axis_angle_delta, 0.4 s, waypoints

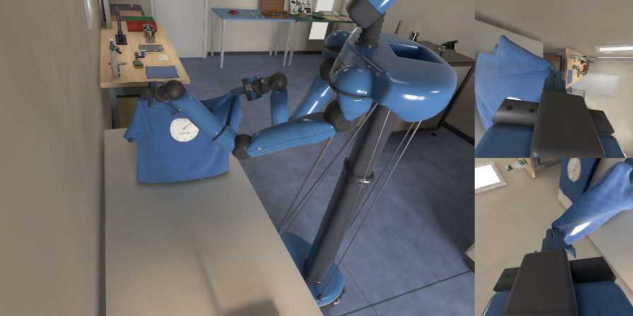R 487 -99 488, 82 -31 -48, -42 25 -87, 2. L 817 92 487, 73 -49 -48, 15 -56 81, 3. Base. Camera 300 1136 1061, 9 -80 -60, -98 -18 10

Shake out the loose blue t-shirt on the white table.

right position: -2.4 3.9 -4.9; rotation: 0.84 0.36 0.41 9.6; gripper: 0.1
left position: -2.4 4.0 -5.0; rotation: 0.39 0.77 -0.50 2.1; gripper: 0.0
base: 0.0 0.0 0.0
